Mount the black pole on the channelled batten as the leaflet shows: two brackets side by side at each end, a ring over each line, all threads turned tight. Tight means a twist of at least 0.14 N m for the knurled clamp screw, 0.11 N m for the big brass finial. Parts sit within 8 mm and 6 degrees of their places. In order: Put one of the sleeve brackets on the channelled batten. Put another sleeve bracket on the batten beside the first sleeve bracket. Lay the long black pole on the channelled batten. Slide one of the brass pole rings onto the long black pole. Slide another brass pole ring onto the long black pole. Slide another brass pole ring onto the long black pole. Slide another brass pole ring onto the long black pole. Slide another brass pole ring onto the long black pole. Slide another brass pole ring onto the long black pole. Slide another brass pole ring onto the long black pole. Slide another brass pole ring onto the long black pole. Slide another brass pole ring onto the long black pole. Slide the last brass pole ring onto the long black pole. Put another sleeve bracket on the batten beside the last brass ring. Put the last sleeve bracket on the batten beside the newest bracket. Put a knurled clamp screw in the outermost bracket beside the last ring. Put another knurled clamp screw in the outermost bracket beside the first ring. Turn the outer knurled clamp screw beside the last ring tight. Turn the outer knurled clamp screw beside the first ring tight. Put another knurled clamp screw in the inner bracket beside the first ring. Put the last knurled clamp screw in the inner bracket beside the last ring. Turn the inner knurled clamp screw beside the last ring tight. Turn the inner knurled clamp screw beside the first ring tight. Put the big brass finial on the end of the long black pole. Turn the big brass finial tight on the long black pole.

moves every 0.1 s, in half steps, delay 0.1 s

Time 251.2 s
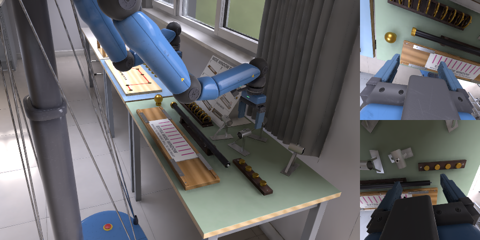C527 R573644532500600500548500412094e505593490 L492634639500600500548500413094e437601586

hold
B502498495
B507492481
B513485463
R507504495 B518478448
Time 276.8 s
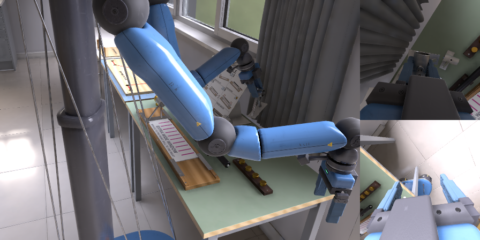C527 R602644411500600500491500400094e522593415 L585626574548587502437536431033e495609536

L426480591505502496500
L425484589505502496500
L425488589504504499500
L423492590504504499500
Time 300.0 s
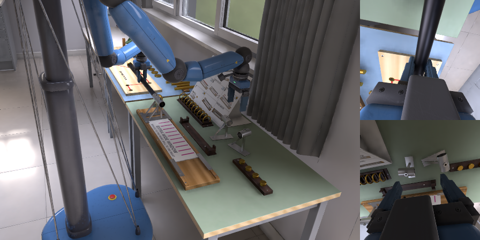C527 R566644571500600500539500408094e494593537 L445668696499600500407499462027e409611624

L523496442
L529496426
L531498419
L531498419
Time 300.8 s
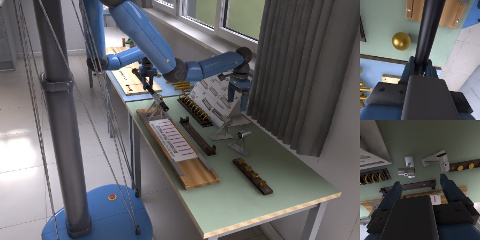C527 R566644571500600500539500408094e494593537 L458668665499600500408499462027e399611610

L532496421
L531498424
L525498437
L519498454
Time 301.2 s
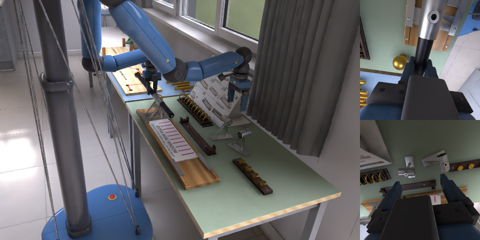C527 R566644571500600500539500408094e494593537 L465667648499600500408499462027e395611609

L510498477
hold
L500496500
L500496500
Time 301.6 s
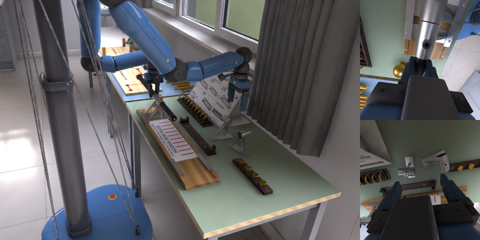C527 R566644571500600500539500408094e494593537 L467668644500600499407499462027e395611609

L500498500500500500533
hold
hold
hold
hold
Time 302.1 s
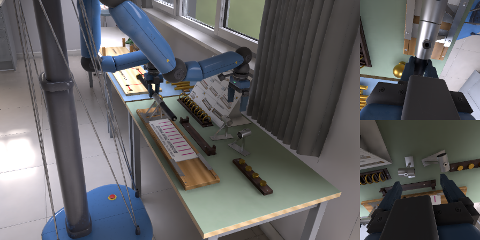C527 R566644571500600500539500408094e494593537 L467667644500600499408499462041e395611609

hold
L499500503
L490500523
L478500549
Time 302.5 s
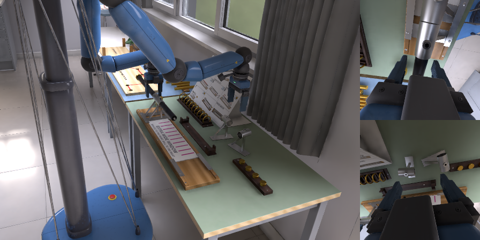C527 R566644571500600500539500408094e494593537 L467667645500600499407499462060e395611609

L467500577
L461500594
L458500602
L459498604
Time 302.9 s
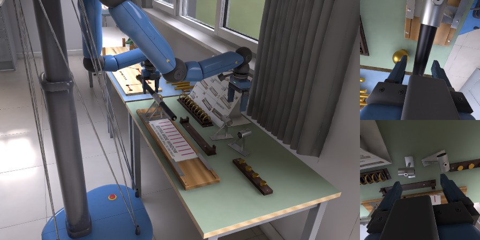C527 R566644571500600500539500408094e494593537 L459667662500600499408499462060e400611610

L459498604
L457500605
L457500605
L457498605
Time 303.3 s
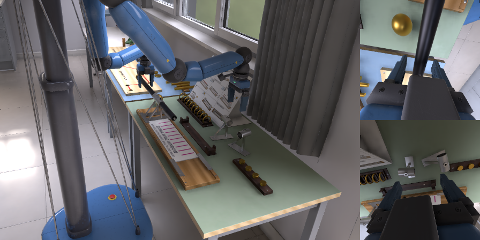C527 R566644571500600500539500408094e494593537 L450668685500600499408499462060e407611620

L459498604
L458500602502500499500
L460498597
L465498586
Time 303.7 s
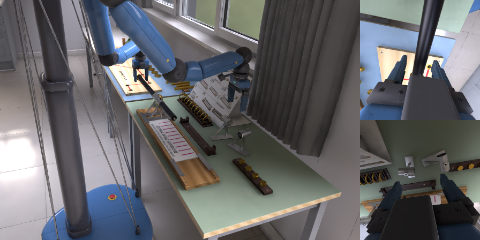C527 R566644571500600500539500408094e494593537 L440668707500600499408500462060e411608635

L473498568
L481498546
L491498521
L498498505
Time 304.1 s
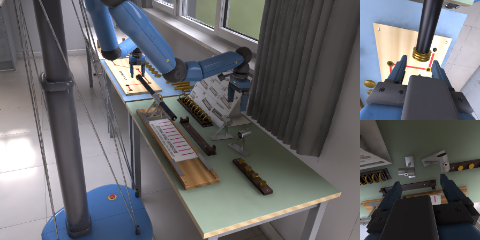C527 R566644571500600500539500408094e494593537 L435667720500600499408500462060e412605644

hold
L502500499500500500460
L502500499500500500460
L500500500500500500460
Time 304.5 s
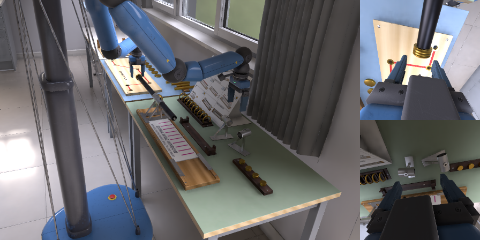C527 R566644571500600500539500408094e494593537 L435667720500600499408500462060e412605644

hold
L499500498500500500460
L499498498500500500469
L500498500
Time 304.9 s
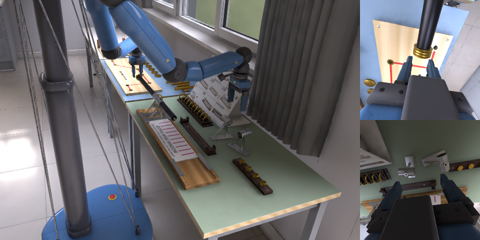C527 R566644571500600500539500408094e494593537 L435668720500600499408500462022e412606644

hold
L502500495
L506500487
L507500480
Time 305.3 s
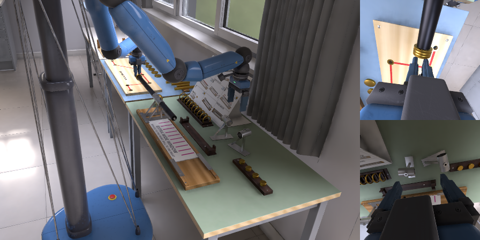C527 R566644571500600500539500408094e494593537 L435667719500600499408500462013e412606643

L510498475
L515498462
L524500439
L531500424
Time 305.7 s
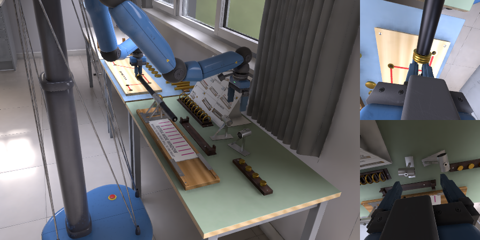C527 R566644571500600500539500408094e494593537 L438667713500600500408500462013e411608636

L532500417
L534500416
L534500416
L532500417500500500500
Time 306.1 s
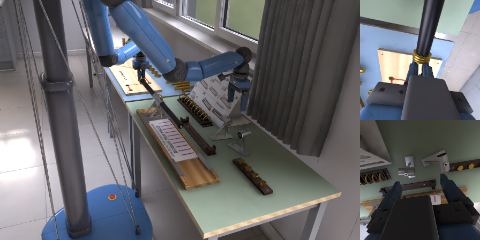C527 R566644571500600500539500408094e494593537 L446667695500600500408500462013e408611622

L533500419
L533500419
L533500419
L532500417
